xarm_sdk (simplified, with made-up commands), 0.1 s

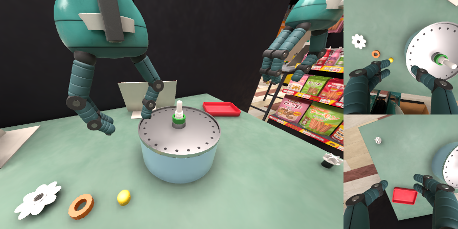R 419 -330 195, 0 0 -100, -1 100 0, 55, tips 0 -36 146, 12 35 147, -12 35 147. L 368 24 154, 0 0 -100, 35 -94 0, 44, tips 0 31 146, 12 -30 146, -12 -31 147. Base. Head -11 30. Camera 195 -17 250, 85 -16 -50, -19 -98 0
right.set_servo_cartesian([419.5, -330.2, 195.1, 179.8, 0.3, -179.7])
right.set_gripper_position(368)
right.move_thumb(0.0, -36.4, 145.6)
right.move_index(11.5, 35.3, 146.8)
right.move_middle(-11.5, 35.4, 146.6)
left.set_servo_cartesian([367.5, 24.2, 154.1, 179.8, 0.2, 20.7])
left.set_gripper_position(297)
left.move_thumb(0.0, 30.8, 145.6)
left.move_index(11.5, -30.2, 146.4)
left.move_middle(-11.5, -30.6, 146.5)
base.move(0.0, 0.0, 0.0)
head.move(-10.7, 30.1)

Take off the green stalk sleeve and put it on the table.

right.set_servo_cartesian([419.5, -330.4, 194.7, 179.8, 0.2, -179.7])
right.set_gripper_position(371)
right.move_thumb(0.0, -36.6, 145.6)
right.move_index(11.5, 35.7, 147.0)
right.move_middle(-11.5, 35.1, 146.6)
left.set_servo_cartesian([388.7, -18.4, 175.2, 179.6, -0.2, 13.4])
left.set_gripper_position(298)
left.move_thumb(0.0, 31.1, 145.7)
left.move_index(11.5, -29.9, 146.4)
left.move_middle(-11.5, -30.9, 146.6)
base.move(0.0, -0.2, 0.0)
head.move(-10.5, 30.0)
